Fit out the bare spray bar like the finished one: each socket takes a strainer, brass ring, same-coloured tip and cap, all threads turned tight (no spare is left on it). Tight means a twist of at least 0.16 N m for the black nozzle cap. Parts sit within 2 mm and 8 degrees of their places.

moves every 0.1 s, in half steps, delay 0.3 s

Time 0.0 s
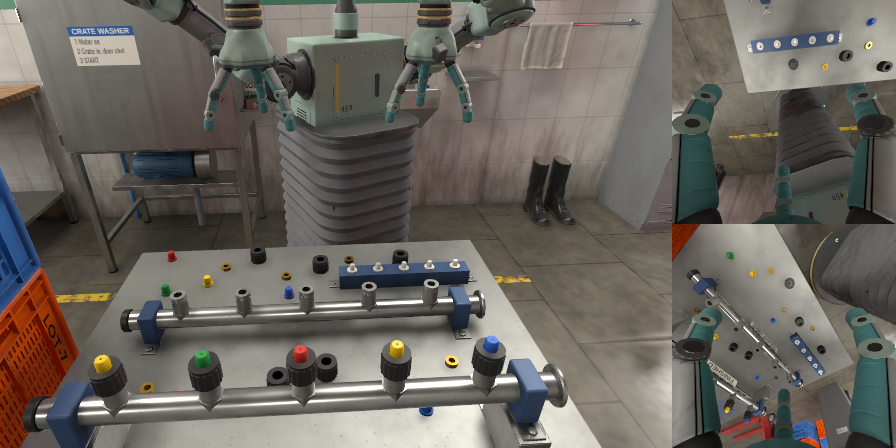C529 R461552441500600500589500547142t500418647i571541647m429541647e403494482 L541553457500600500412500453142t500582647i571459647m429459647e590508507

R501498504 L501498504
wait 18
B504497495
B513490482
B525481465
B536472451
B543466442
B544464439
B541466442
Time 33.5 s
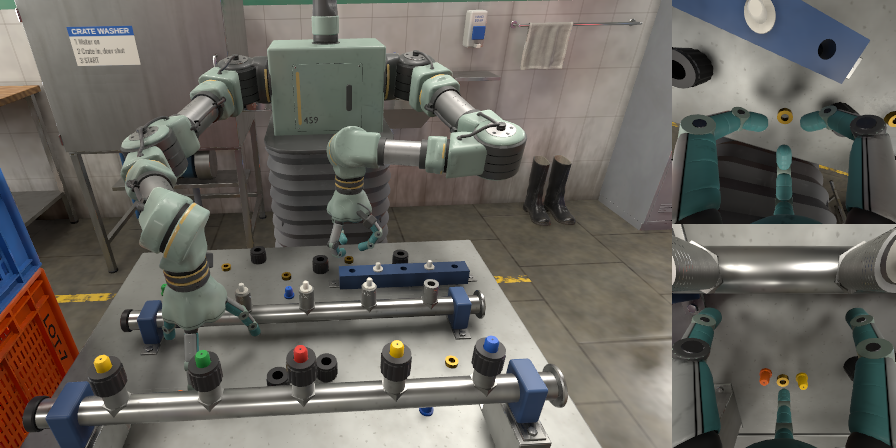C529 R445627374500600506590503456142t500420647i569540647m431540647e415565434 L504631452500600500444500417038t500527632i523487633m477487633e573570443

R461372575497500499500t500505500i491495500m510494500 Lt500497500i496503500m505503500
R441396611t500505500i490494500m511494500 Lt500497500i496502500m505502500
R428432636498500501500t500505500i490494500m511494500 L501502502t500497500i496502500m504502500
R420474651t500507500i490494500m510494500 Lt500497500i496502500m504502500
R416506659500500500500t500508500i490494500m510494500 Lt500497500i496502500m504502500
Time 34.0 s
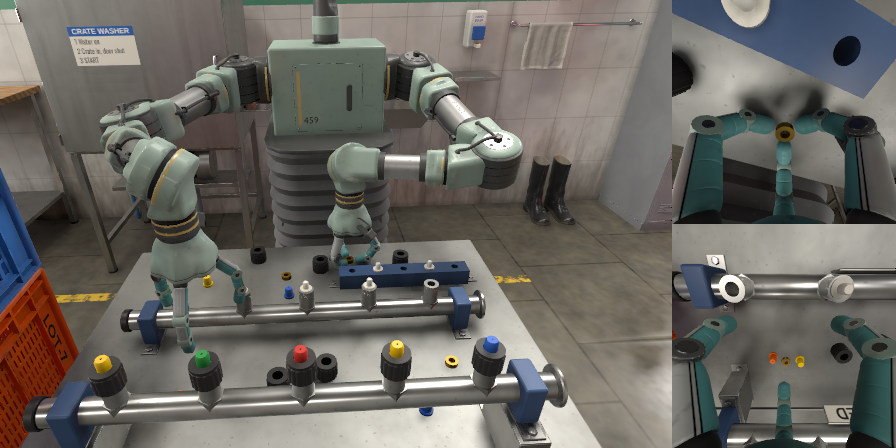C529 R440604383500600504590502456107t500436647i553530647m449530647e400553438 L504638452500600500444500417022t500520632i517491632m485491632e573573444

R416530659500500500500t500508500i490494498m510494496 Lt500501500i499500500m501501500
R418546658t500508500i490494494m510494492 L503498501t500497498i495502497m504503497
R421560655500500500500t500509500i490494490m511493488 L502482499t500494496i492505494m508505494
R423570653500500500500t500509500i489494488m510494490 L501460496t500493496i490505493m509506493
R424576650498500501500t500512493i490495491m510494493 L493430479i491505494
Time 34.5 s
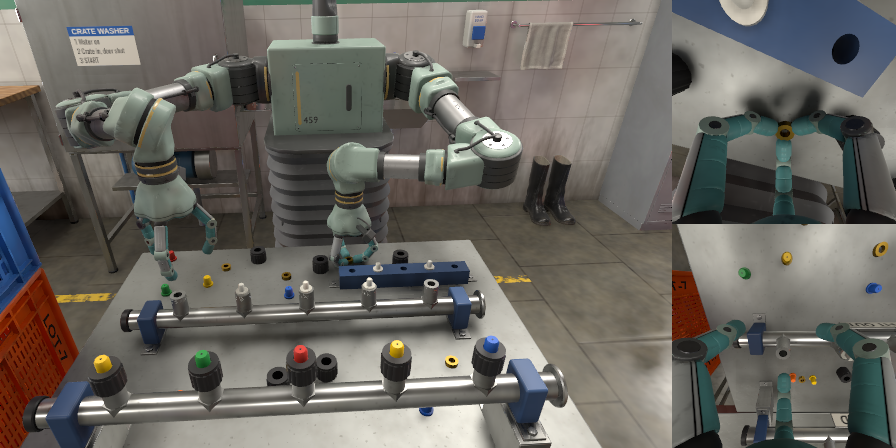C529 R426603409500600502590501456079t500446647i539522646m463522645e373557457 L504638452500600500444500417017t500519632i514492632m488492632e574573444

R425578646t500512489i492496495m503498497 L484410457
R430578638498500501500t500512487i497499498m503498499 L471400423
R438572623t500511492i497498500m502499500 L463400396
R451562602499500498500t500509496 L456406374
R462548577t500501503i497498499m503498499 L451414360
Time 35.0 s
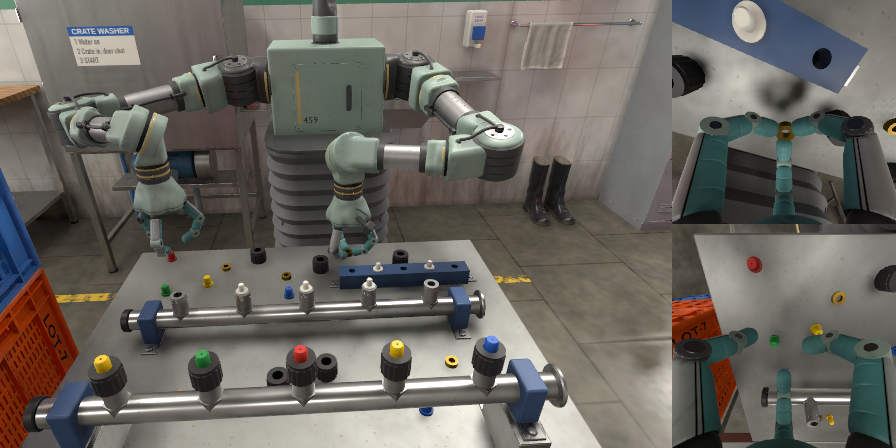C529 R410617437500600501590501455046t500463639i524514633m476514633e355562484 L503629447500600500444500417015t500518631i513492631m488493632e572565442

R478530549t500494503i500499500m501500500 L447424353
R490514526t500499499 L446434351
Rt500502496 L450444356
Rt500504497m499500500 L454452368
R501498504t500503499 L463462390
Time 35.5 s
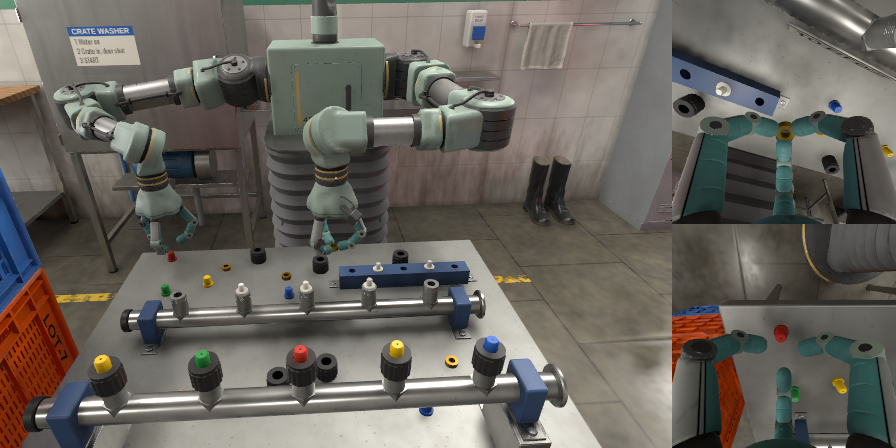C529 R402628454500600500590500456039t500468636i522512632m478513632e349558500 L493612422500600501444501417015t500518631i513492631m488493632e560550438

Rt500503500 L471470415
R501498504498500501500 L483480447
hold
hold
R503496501
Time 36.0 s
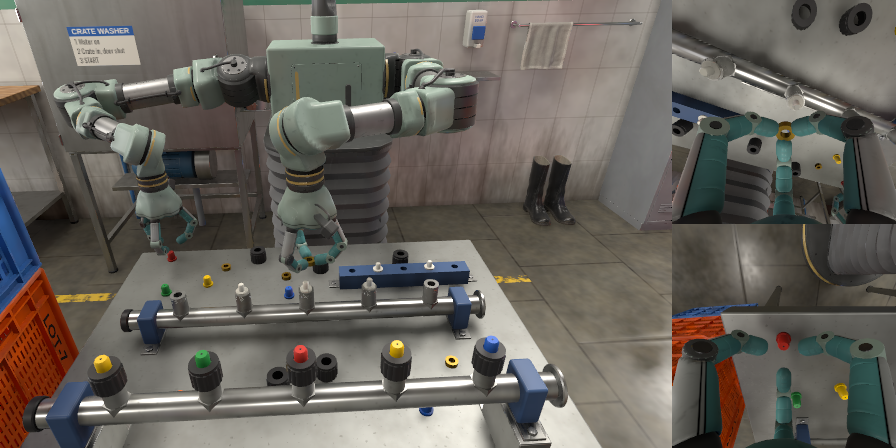C529 R401629454501600500590500456036t500473633i523512633m477513633e349558500 L485604398500600501444501417015t500518631i513492631m488493632e544544437

L503498501498500501500
L503498501
hold
hold
L503516503i492506494
L504534505
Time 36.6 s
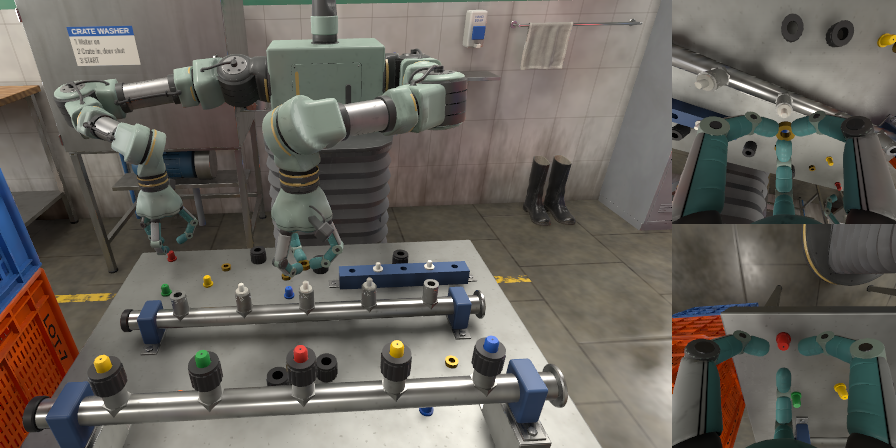C529 R401629454500600500590500456036t500474633i523512633m477513633e349558500 L484604396500600500444500417015t500518631i513492631m488493632e543543437

L504544505e495538497
L504542505e495538497
L501534504
L501530504
L501524504
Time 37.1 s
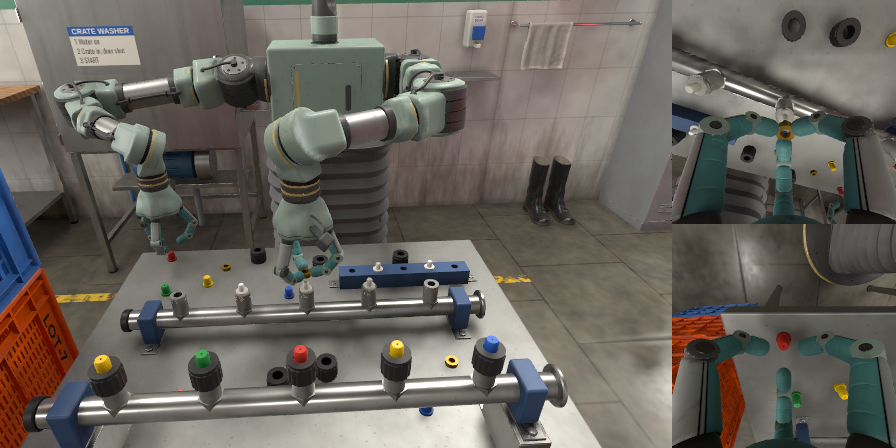C529 R401629454500600500590500456036t500474633i523512633m477513633e349558500 L485610397500600500444500417015t500518631i514493632m488493632e543548437

L502520506
hold
L503504503
hold
hold
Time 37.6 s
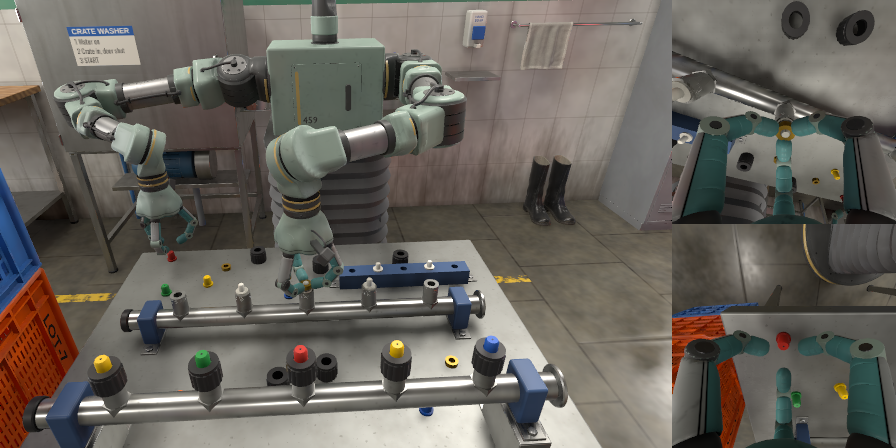C529 R401629454500600500590500456036t500474633i523512633m477513633e349558500 L484615397500600500444500417015t500518631i514493632m488493632e543551437

R503522501
R503546501
R503554501
R503544501
R501524502
hold
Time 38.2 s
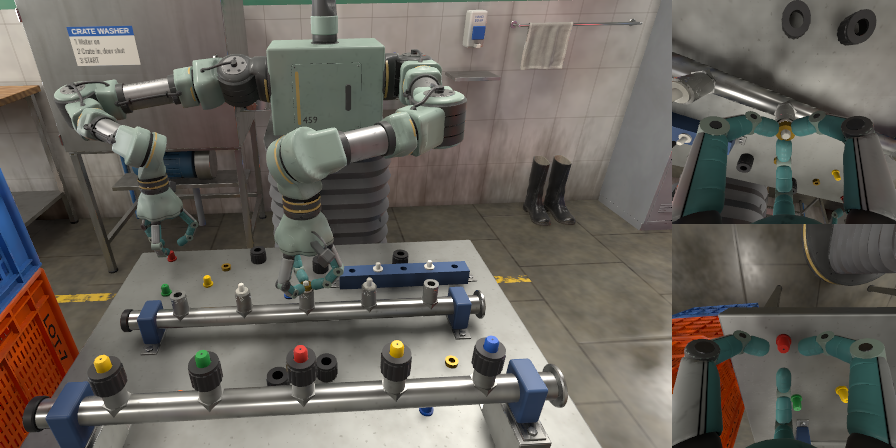C529 R401633454500600500590500456036t500474633i523512633m477513633e349560499 L485615397500600500444500417015t500518631i514493631m488493631e543551437

hold
hold
hold
hold
Rt500504500i496498500m504498500 Lt500496498i494504496m507504496
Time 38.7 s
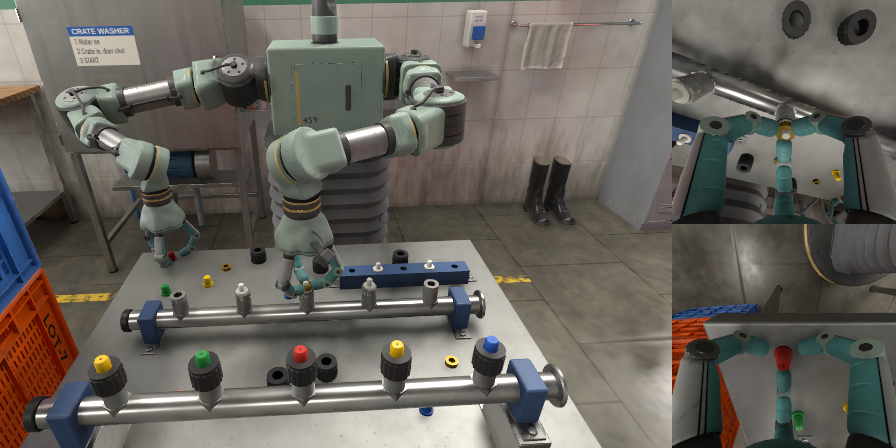C529 R401637454500600500590500456036t500474633i523512633m477513633e349561499 L485615397500600500444500417015t500518631i514493631m488493631e543551437

Rt500505500i495498500 Lt500499500i498502499m502501499
Ri495498500m504498500 L503498501500498500500t500501500i501500500m499500500
Rt500503500i495498500m504498500 Lt500502500i502499500m498499500
Rt500503500i495497500m504498500 Lt500504500i503498500m497498500
Rt500503500m504498500 L501496504500500500500t500504500i504498500m496498500
Rt500504500i495497500m504498500 L501476504i504498500m496498500
Rt500504500i495497500m504497500 L504452505i503498500m495497500
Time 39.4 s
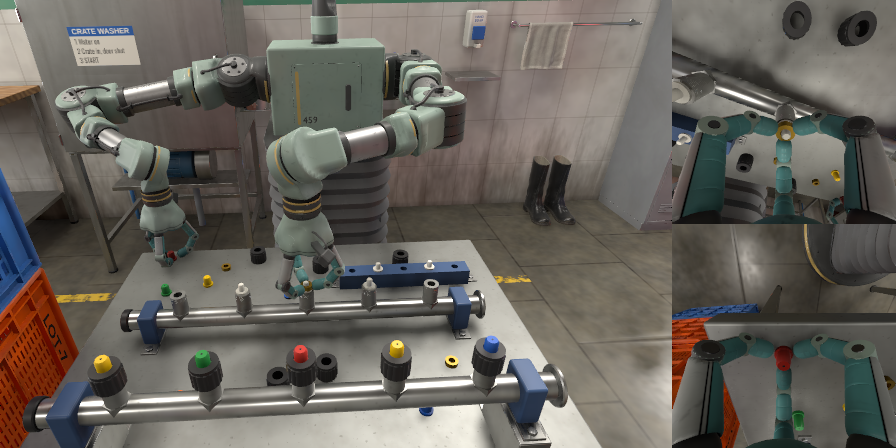C529 R401637454500600500590500456023t500480633i516509633m483510633e349561499 L485615397500600500445500417020t500520632i515492632m487492632e543552437

Rt500504500i495497500m504497500 L511416509t500500501i502498501m496498501
R503494501t500504500i495497500m504497500 L529394518
R508482499t500502498i496498497m504498497 L563396539
R517468493t500505495i492496493m508496493 L601416560
R542454474t500508493i489494489m512494490 L634458579e652480521
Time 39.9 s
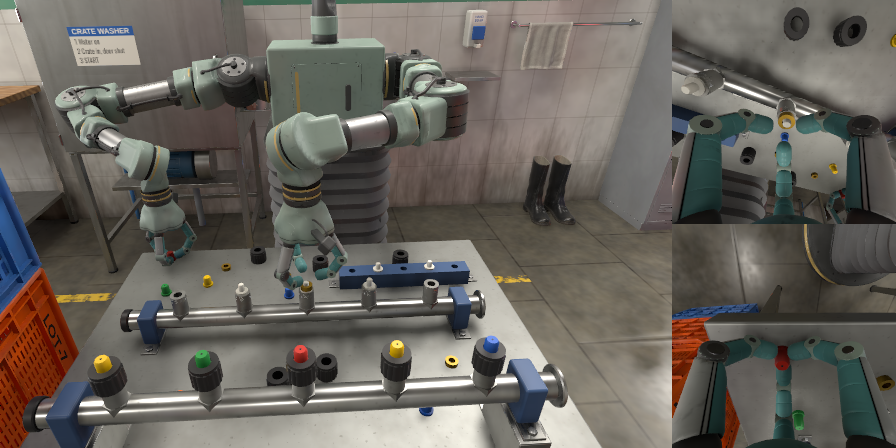C529 R401637454500600500590499456014t500483634i511506634m486508634e349561499 L486605398500600500445500417029t500523632i519489632m481489632e545545437

R568446455i489494491 L652498588e670512532
R597444436t500508495 L657536591
R614442422m511493492 L654560589
R626444414i489495491 L648576589
R631444412 L643584587
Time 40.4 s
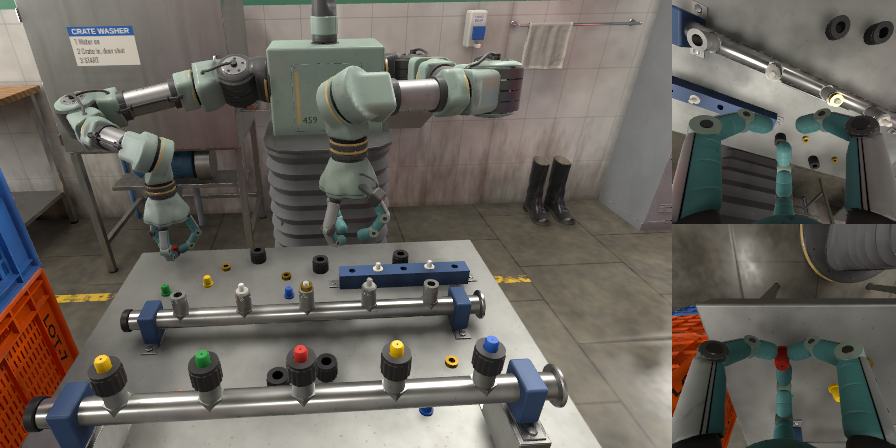C529 R412629447500600500590499456014t500483633i512506633m486508633e353564490 L512599413500600499445499417029t500523633i520489633m480489633e573541442

R633446411 L633584581
R633446411 L620582575
R635448409 L597568561
R635450409 L575554550
R635452409 L548534531
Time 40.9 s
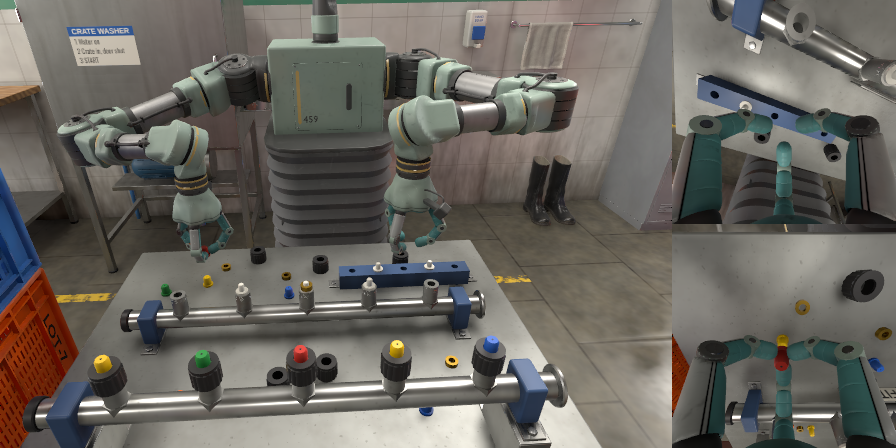C529 R434620431500600500590500455014t500483633i511506633m486508633e371569462 L536613427500600500445500417029t500523633i520489633m480489633e601551455

R633452409 L524518517
R633452409
R631452410
R626454416
R614460424
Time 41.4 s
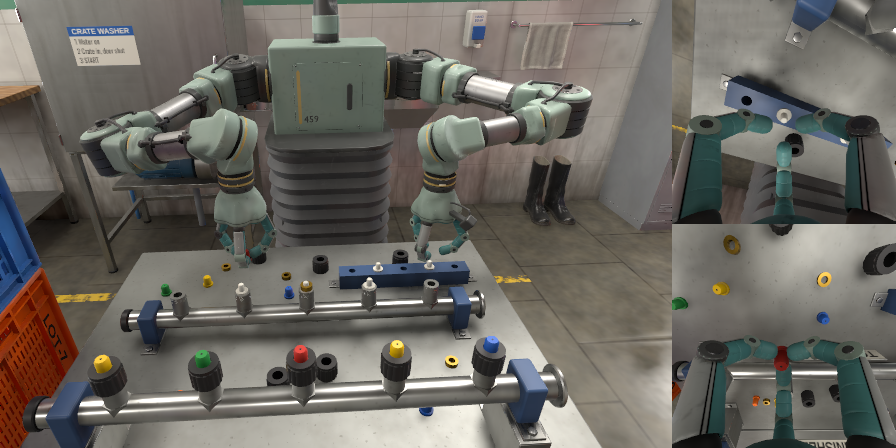C529 R460611413500600500590500455014t500483633i511506633m486508633e397564441 L546621433500600500444500417029t500523633i520489633m480489633e609555463

R596466438
R573474452
R545482471
hold
hold
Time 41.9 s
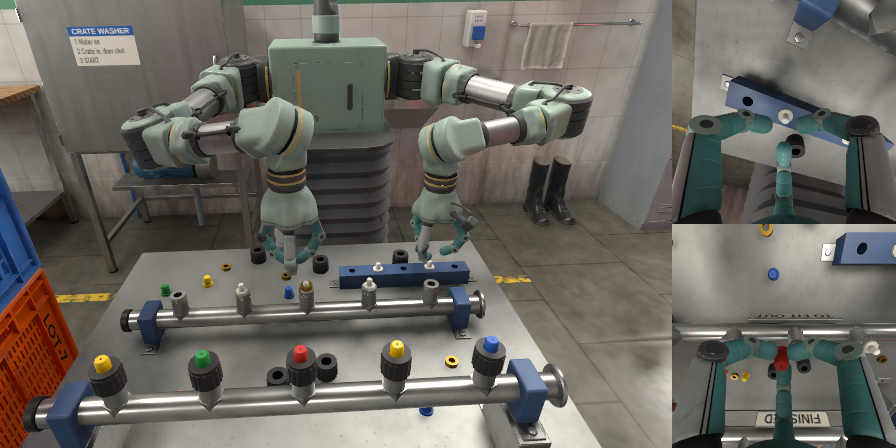C529 R482604399500600500590500456014t500483633i511506633m486508633e421557432 L546621433500600500444500417029t500523633i520489633m480489633e609555463

R500496500500500500500
hold
hold
R499498503i489496492
hold
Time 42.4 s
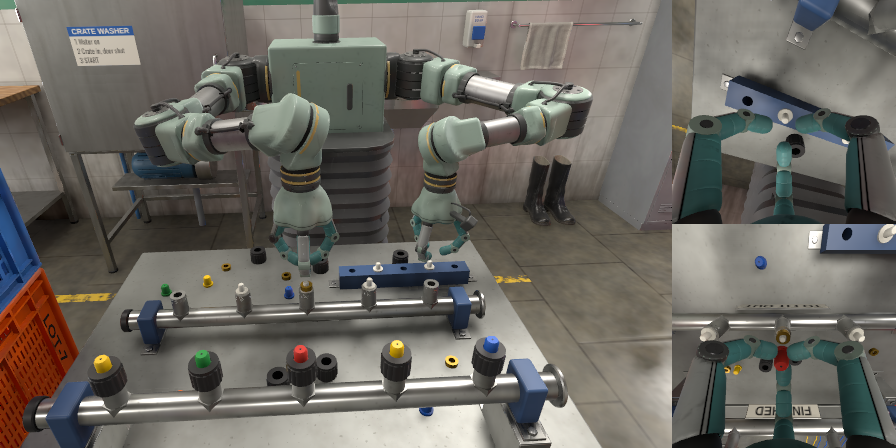C529 R485603396500600500590500455014t500483633i511506633m486508633e425556431 L546621433500600500444500417029t500523633i520489633m480489633e609555463

hold
R497498503
R494498502 L494496502
hold
R494498502
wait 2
L499498503
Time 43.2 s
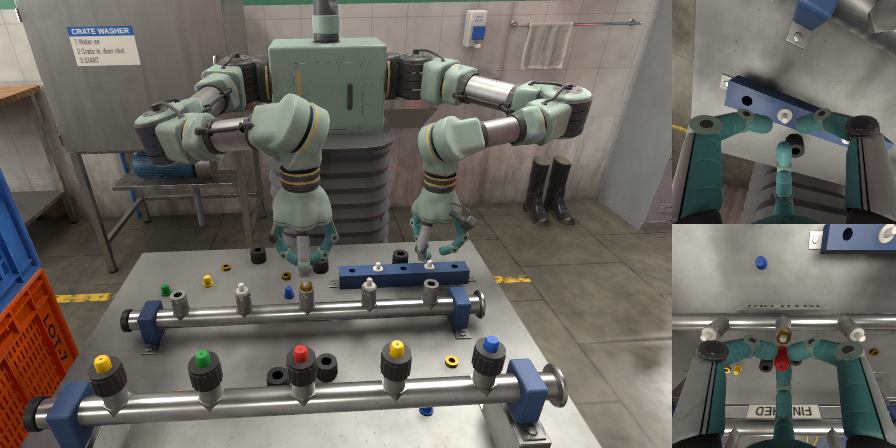C529 R484603396500600500590500455014t500483633i511506633m486508633e424556431 L546621433500600500444500417029t500523633i520489633m480489633e609555463

hold
R499504503 L499506503t500494500i496502500m504502500
R501522504 L499526503
R502536506 L499542503500502500500i496502500m504502500
R502542506 L499546503t500496500i496502500m504503500
R501538504 L501534502t500497500i496502500m504503500
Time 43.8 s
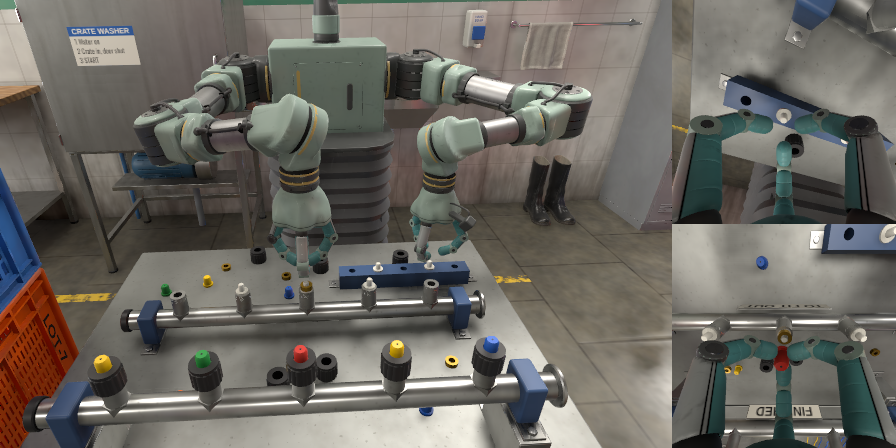C529 R484604396500600500590500455014t500483633i511506633m486508633e424556431 L546622433500600500444500417023t500518633i517490633m483490633e609556463

R501530502 Lt500497500i496503500m504503500
R499520503 L499506503t500496500i496503500m505502500
Lt500496500i496503500m505502500
Lt500496500i495502500m505502500
Lt500500499i499500500m501500500
